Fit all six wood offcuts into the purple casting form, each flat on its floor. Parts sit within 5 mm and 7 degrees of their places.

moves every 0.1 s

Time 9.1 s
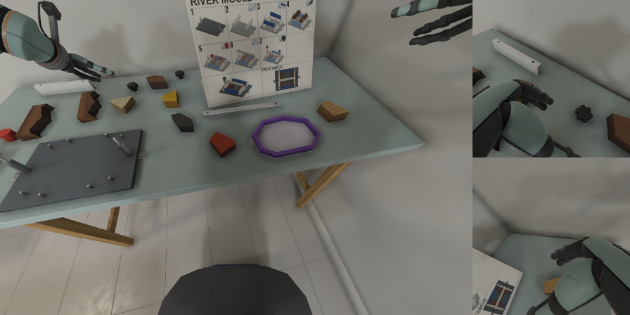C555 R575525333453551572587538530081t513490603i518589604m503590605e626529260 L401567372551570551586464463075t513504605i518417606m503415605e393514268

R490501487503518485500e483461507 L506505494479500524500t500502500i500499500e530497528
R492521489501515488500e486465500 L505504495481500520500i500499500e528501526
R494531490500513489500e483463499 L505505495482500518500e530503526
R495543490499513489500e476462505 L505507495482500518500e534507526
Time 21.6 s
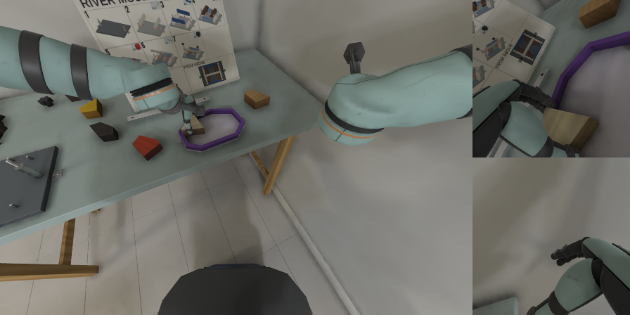C555 R571558325513557581599500485081t513490603i518589604m503590605e602501271 L470586340501600501497501400059t514497605i519428605m504423605e409512281

Li499497500
L499497499t500501500m500498500
L498490499i500499500
L497483499500499499500t500499500m500501500
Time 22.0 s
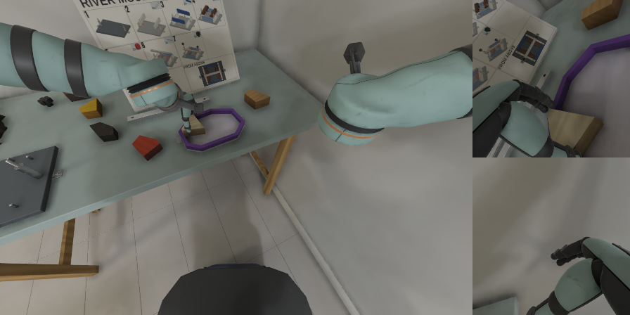C555 R571558325513557581599500485081t513490603i518589604m503590605e602501271 L470584340501600501497501400063t514499605i518426605m504421605e409511280

L493485498500493492500i500501500m500502500
L487489497501486484500i500497500
L481491497502480479500t499500500
L477493496504476477500
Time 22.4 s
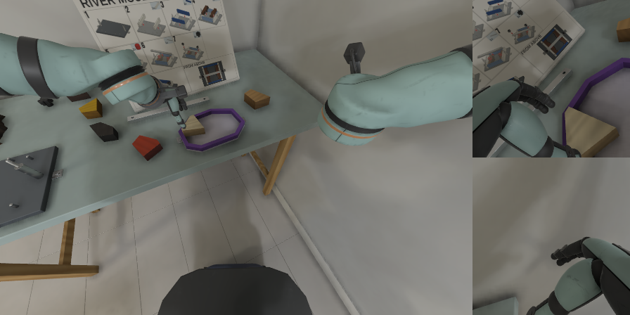C555 R571558325513557581599500485081t513490603i518589604m503590605e602501271 L464579339525597506521501402063t513498605i518424605m504422605e400513275

L475493495507474477500
L474493494508473479500
L473494493509471483500
L472494493509469487500
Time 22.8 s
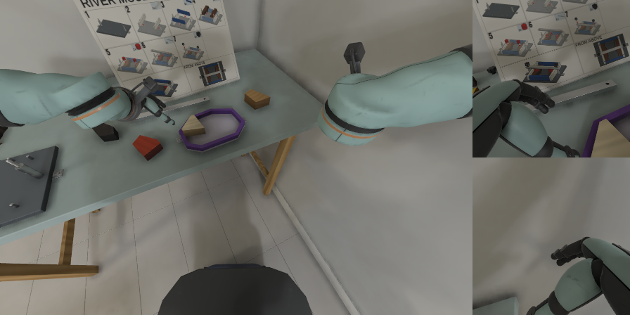C555 R572558325513557581599500485081t513490603i518589604m503590605e602501271 L454577338543585530556501417063t513498605i518423605m504422605e389519266

L471494494507467492500e499499498
L471495495504466496500e507493505
L471495495502466499500
L471495495500465501500
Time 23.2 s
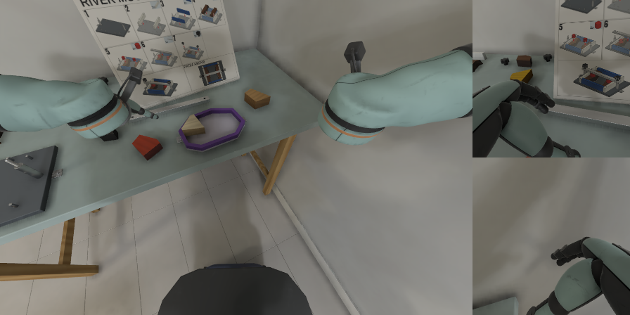C555 R572558325513557581599500485081t513490603i518589604m503590605e602501271 L438574336525578557592500461063t513498605i518423605m504422605e389517266

L471495495500464501500
L471497495499464501500
L471497496498465500500
L471498497498465500500
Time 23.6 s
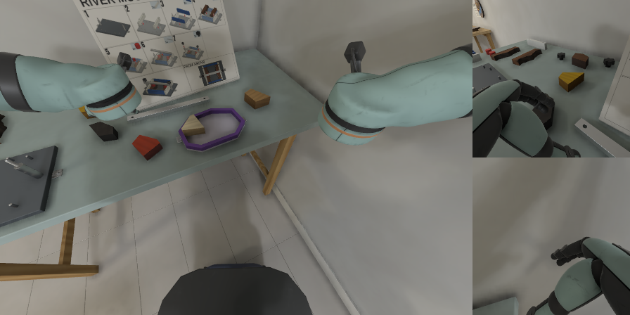C555 R571558325513557581599500485081t513490603i518589604m503590605e602501271 L424574335492579561599499514063t513498605i518423605m504422605e395514271

L472499497497465500500
L473500497497464500500e522494516
L474502498499464501500
L476503498501466502500
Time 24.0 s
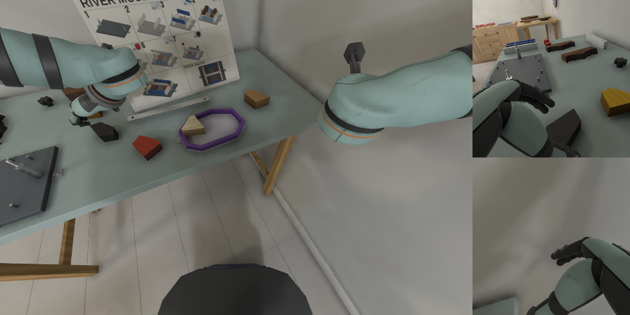C555 R571558325513557581599500485081t513490603i518589604m503590605e602501271 L411575334462580546577500563063t513498605i518423605m504422605e402512276

L480506498503471503500
L486508499503477504500
L492510498502485503500
L496509498501494501500
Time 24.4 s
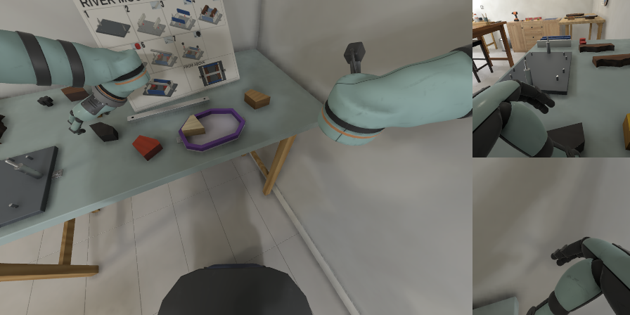C555 R572558325513557581599500485081t513490603i518589604m503590605e602501271 L405579333446577535555500584063t513498605i518423605m504422605e407516282

L499505499
L500500499500500500500
hold
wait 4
L501498499
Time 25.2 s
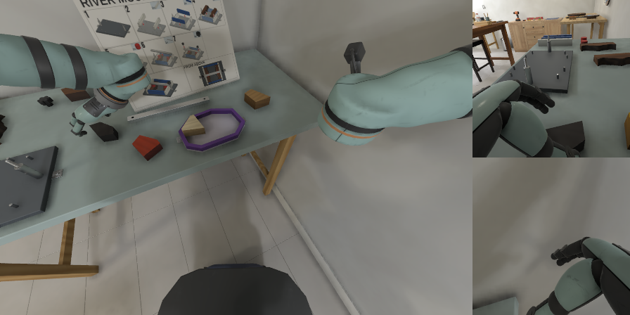C555 R572558325513557581599500485081t513490603i518589604m503590605e602501271 L405580333446577534554500584063t513498605i518423605m504422605e407517282

hold
hold
hold
L500501499t500496500i500504500m500504500
L500504499501500500500i500503500m500502500
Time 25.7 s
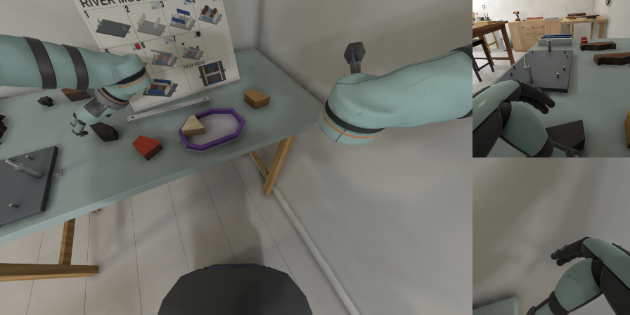C555 R571558325513557581599500485081t513490603i518589604m503590605e602501271 L405581334446577535554500584060t513497605i518425605m504424605e407518283

L500508499t500499500i500501500
L500511498t500498500i500501500m500501500
L500512499t500491500i500506500m500504500
L500512499t500498500i500502500m500501500
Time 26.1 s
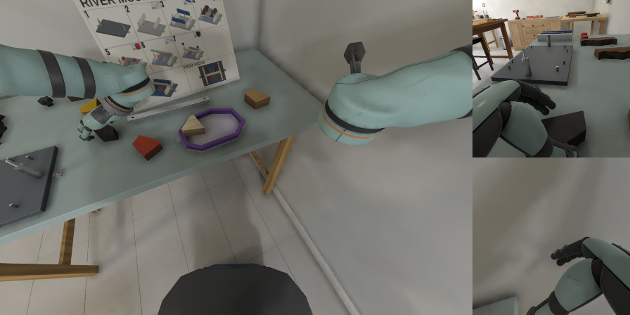C555 R572558325513557581599500485081t513490603i518589604m503590605e602501271 L405587334446577535554500584052t513492605i518428605m504427605e407521284

L500508499t500492500i500506500m500504500
L500504498t500504500i500498500m499500500
L501501499
Lm500499500
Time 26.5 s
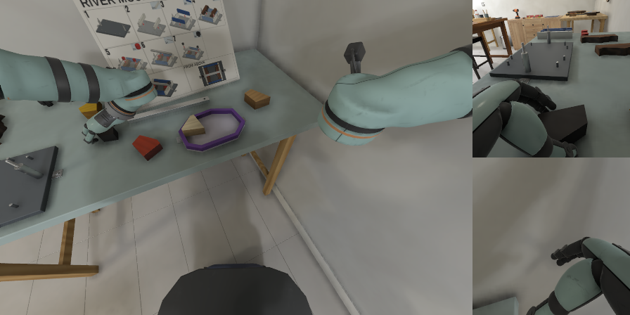C555 R572558325513557581599500485081t513490603i518589604m503590605e602501271 L405589334446577535554500584053t513493605i518428605m503427605e407523284

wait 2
Lt500499500i500502500m500503500
Lt500493500i500508500m500508500
Lt500489500i500512500m500512500
Lt500489500i500511500m500510500
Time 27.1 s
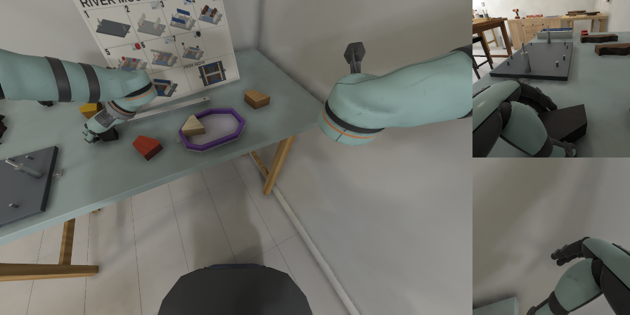C555 R572558325513557581599500485081t513490603i518589604m503590605e602501271 L405589334446577535554500584043t513489605i518434606m504434606e407523284

Lt500492500i500505500
Lt500499499m500501499
Lt500492498i500505498m500503498
Lt501485497i499509498m500505498
L500497498t501483497i499510498m500506499
L500490498t501482497i499511498m500508499
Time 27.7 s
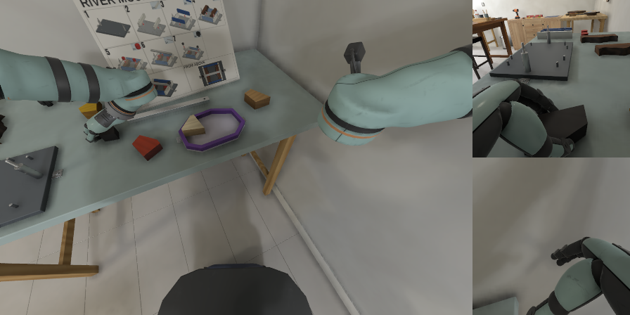C555 R572558325513557581599500485081t513490603i518589604m503590605e602501271 L405589333446577535554500584035t513486604i517439605m503437605e406523284

L502482499
L510475499500505501500
L521470499500511501500t501482496
L535472499500517500500e515476497
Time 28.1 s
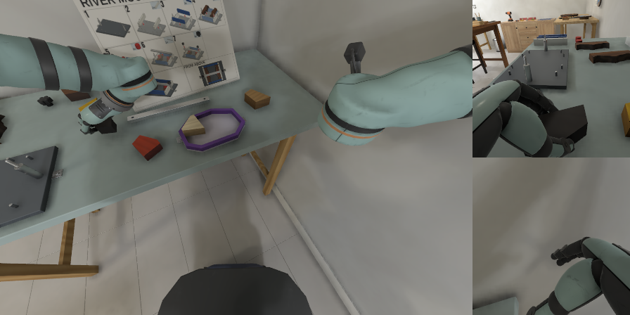C555 R572558325513557581599500485081t513490603i518589604m503590605e602501271 L410579334449576540561500579035t513486604i517439605m503438606e408515282

L545476500500522500500e518479499
L550481500500523500500
L551486501500523500500
L551489501500524500500
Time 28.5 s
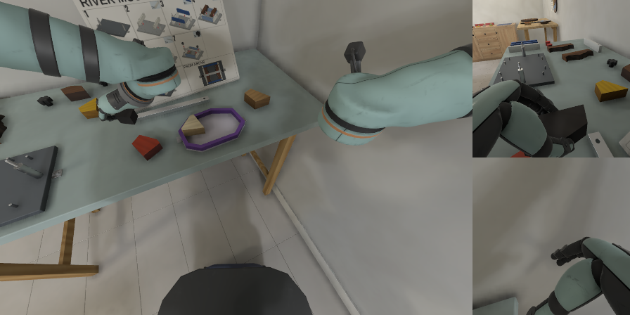C555 R571558325513557581599500485081t513490603i518589604m503590605e602501271 L431571335465576555585500553035t513486604i517439605m503438606e416507282

L552491501500524500500
L552494501500524500500
L552495501500524500500
L552497501499524499500
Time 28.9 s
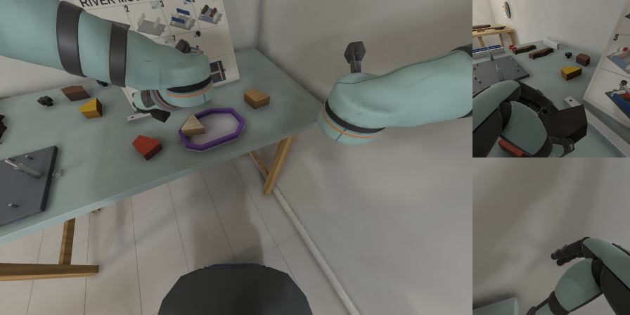C555 R571558325513557581599500485081t513490603i518589604m503590605e602501271 L455568336487576563598501519035t513486604i517439605m503438606e426504284

L552499502499524499500e519506509
L551502502500524500500e517509510
L550504502500524500500
L548508502500525499500
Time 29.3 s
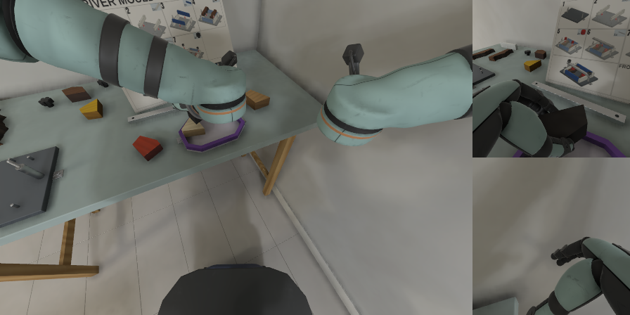C555 R571559325513557581599500485081t513490603i518589604m503590605e601501271 L477570337508577564599501487035t513486604i517439605m503438606e435507288

L546511503500525499500e516508506
L537514502500522499500e513507505
L526516501500518499500
L514515500500511499500e503511506
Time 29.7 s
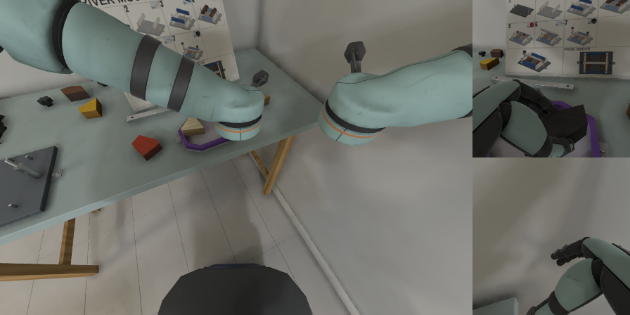C555 R571558325513557581599500485081t513490603i518589604m503590605e601501271 L497576338531577556587501451035t513486604i517439605m503438606e440510290

L505514500e506505503
L500507500e506502501
L499501499501501500500
hold
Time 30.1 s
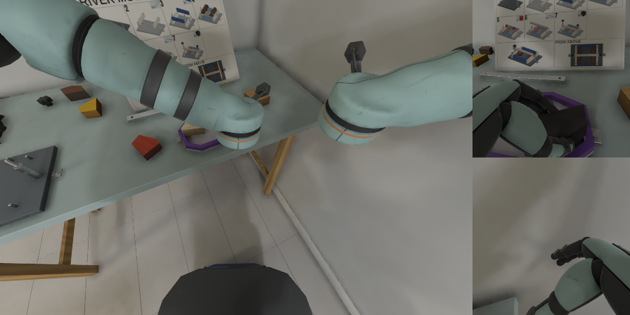C555 R571558325513557581599500485081t513490603i518589604m503590605e602500271 L499580338533577555585501448035t513486604i517439605m503438606e443510290

Lt500482496m500508497
hold
hold
hold
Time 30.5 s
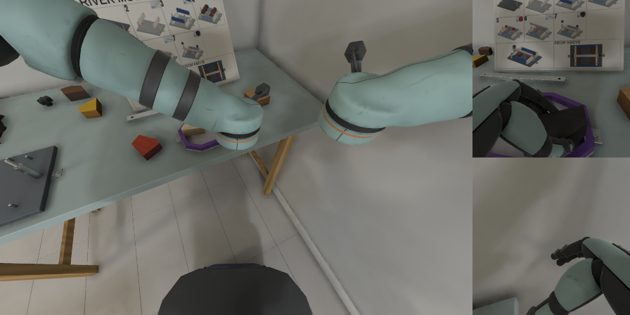C555 R571558325513557581599500485081t513490603i518589604m503590605e602500271 L499580338533577555585501447035t513486604i517439605m503438605e443510290

L498499499
hold
hold
hold
L498501500500501500500
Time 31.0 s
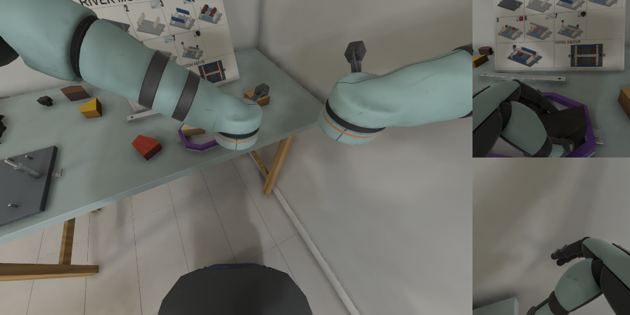C555 R571558325513557581599500485081t513490603i518589604m503590605e602500271 L499580338533577555585501447035t512486604i517439605m503438605e442511290

L498503501
L498504501500501500500
L499504500
L499505499
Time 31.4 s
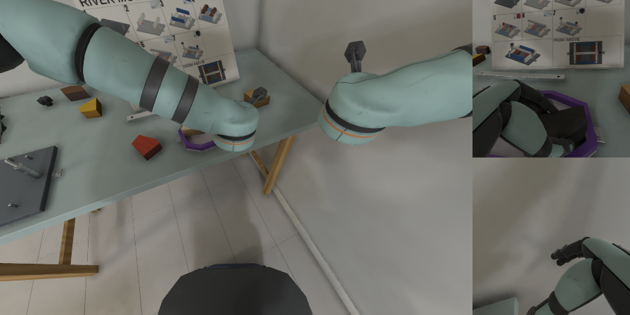C555 R571558325513557581599500485081t513490603i518589604m503590605e602500271 L498583339534577554584501446035t512486604i517439605m503438605e442512291

L499506498
L501506498
L502505498e507502501
L501502498
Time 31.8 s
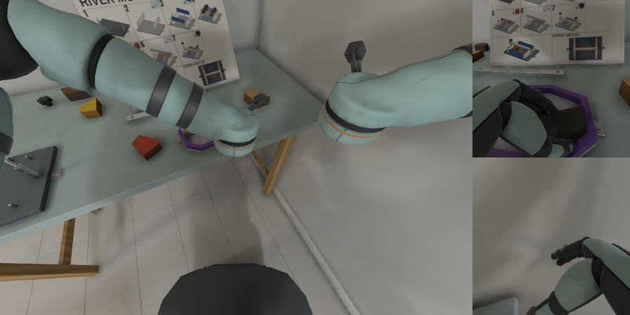C555 R571558325513557581599500485081t513490603i518589604m503590605e602500271 L499586338534577554584501446035t513486604i517439605m503438605e444513292

hold
L500500499
Lt499483497m501508498
L499498499
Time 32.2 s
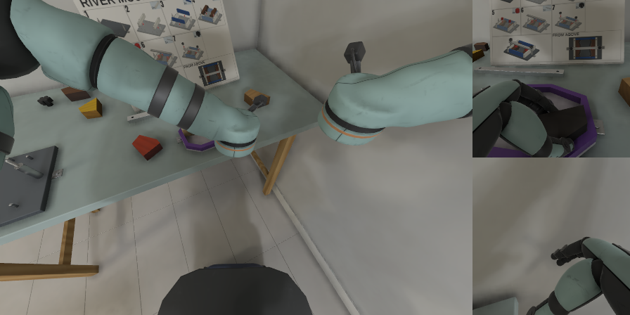C555 R571558325513557581599500485081t513490603i518589604m503590605e602501271 L499586339534577554584501446034t513485604i517439605m503438605e444513292

hold
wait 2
Rt500501501i500499501m500498500 Lt500485497i500509498m500507498
Rt500505501i500495501m500495500 Lt500494499i500504499m500503499
Rt500504501 Lt500501500i500499500m500499500
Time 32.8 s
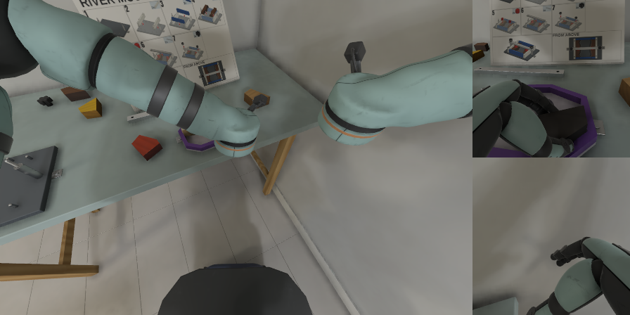C555 R571558325513557581599500485081t513491604i518586605m503588605e602501271 L499586338534577554584501446035t512486604i517439605m503438605e444513292

Rt500507501i500496500m500495500 Lt500501500
Ri500500499m500495500 Lt500501500i500498500m500498500
Ri500502499m500495500 Lt500502500i500498500m500498500
Rt500502500i500503498 Lt500504500i500495500m500495500
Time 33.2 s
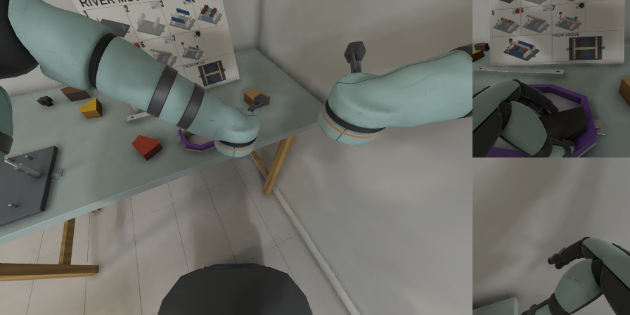C555 R571558325513557581599500485070t513498605i517579607m503582605e602501271 L499586338534577554584501446039t513488604i517437605m503435605e444513292

Ri500503498 Lt500504500i500494500m500496500
Ri500503498 Lt500502500i500496500
Rt500504501i500505499m500498500
Rt499500500i500507498m500499500 Lt500499500
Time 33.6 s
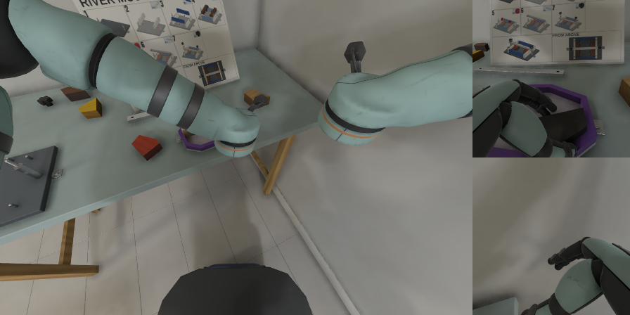C555 R571558325513557581599500485068t513499605i517580607m504580605e602501271 L499586338534577554584501446047t512491604i517432605m503432605e444513292

Ri500503498m500501500
Rt500498499m500501500 Lt500499500
L499499499
hold
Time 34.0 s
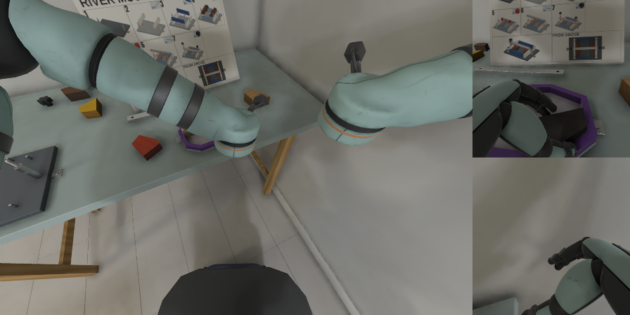C555 R571558325513557581599500485068t513499604i517579607m504580605e602501271 L499586338534577554584501446046t513491604i517432605m503431605e444513292

Ri501503498
Rt500502500i501505498 Lt500499500
R497498499497498500500t500509501i500502500m500497500 L500493499
R494498500493496501500t500499500i500504498m499500500e499496497 L500484499
R485497502488494501500t500498500i500502498m500501500 L493474496501502499500
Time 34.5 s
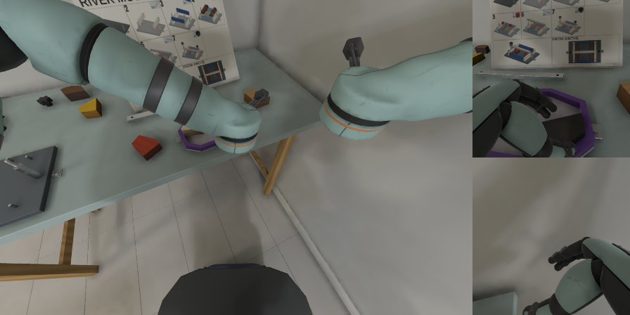C555 R569558325509564577599500489065t513502605i518581606m503579605e601500270 L499582338534577554584501446046t513490604i517432605m503431605e443511291

R475497504484492501500i500501499m500501500 L482466492502505499500
R463497507480490501500i500498500 L470460488503508498500
R454498509477489501500i500498500 L462457485503510497500
R450499510476488500500 L458456482503511497500
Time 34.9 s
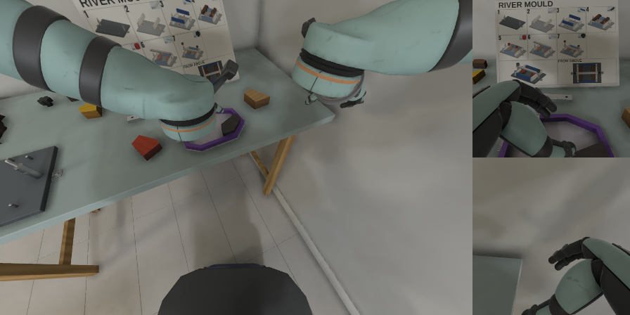C555 R552559328498585553600499504068t513499604i518580606m503580605e593498275 L485564333544573552576500435046t513490604i517432605m503431605e424502282

R449501510476487498500 L457455482503512497500
R450503510476487497500 L457456482503512497500
R452506511477488497500 L456456482503511497500
R459508509479489496500 L457456482503511496500
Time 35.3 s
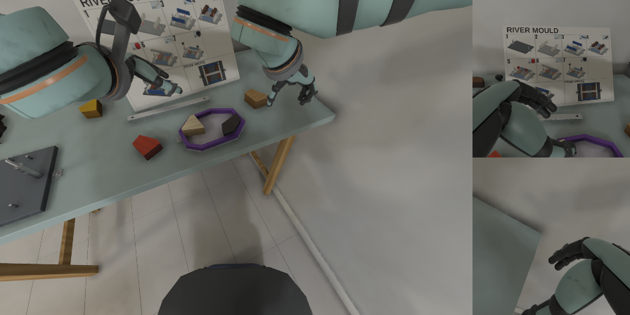C555 R531562332496598518597500522068t513499604i518580605m503580605e574498283 L467545325557568547563500423046t513490604i517432605m503431605e394502259

R469510507482490496500 L457457482503512496500
R481510504488492497500 L457458482503512496500
R492509502493495498500 L459458482503512496500
R499505500496498499500 L464462484502512496500
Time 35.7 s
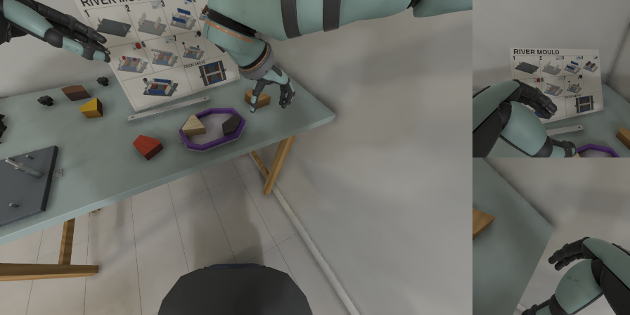C555 R523566334500600500595500532068t513499604i518580605m503580605e562501288 L449527317569561538548500412046t513490604i517432605m503431605e376517234

L471469487502511496500
L480479491502509497500
L488488495501507498500
L495493498500504499500
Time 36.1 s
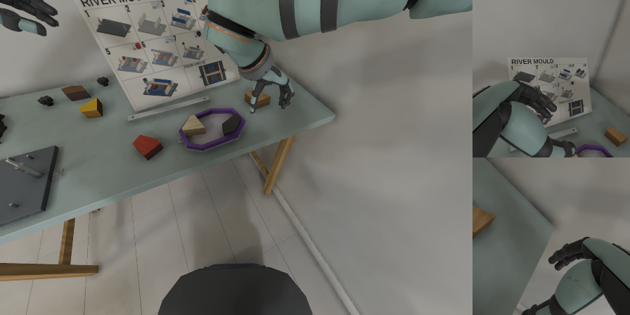C555 R523567334500600500595500532068t513499604i518580605m503580605e562502288 L440519314576557530536500407046t513490604i517432605m503431605e373524226

hold
hold
L502499498
hold
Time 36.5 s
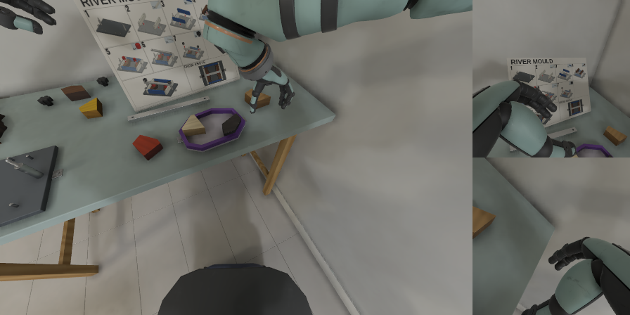C555 R523567334500600500595500532068t513499604i518580605m503580605e562502288 L440519314576557529536500407046t513490604i517432605m503431605e373524225

hold
R502499499
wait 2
R501498499
hold
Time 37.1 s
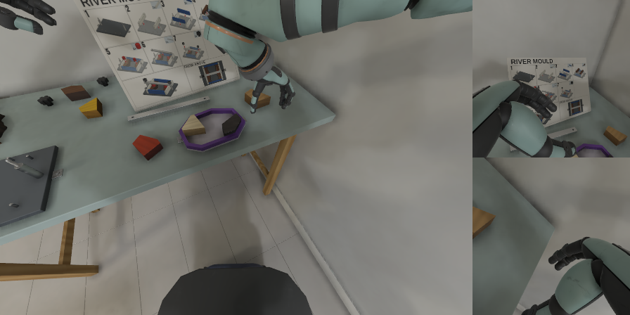C555 R524567334500600500595500532068t513499604i518580605m503580605e562502288 L440519314576557529536500407046t513490604i517432605m503431605e373524225

B501502501
B504508507
B508517516
B513528524
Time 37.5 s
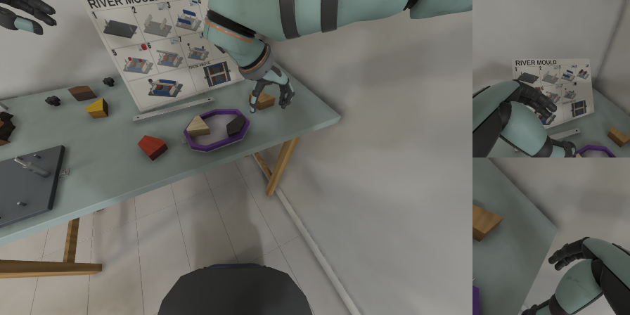C555 R523567334499600500595500532068t513499604i518580605m503580605e560502289 L440518314576558530536500407046t513490604i517432605m503431605e371524226

B517538532
B521545539
B523551545
B525556549
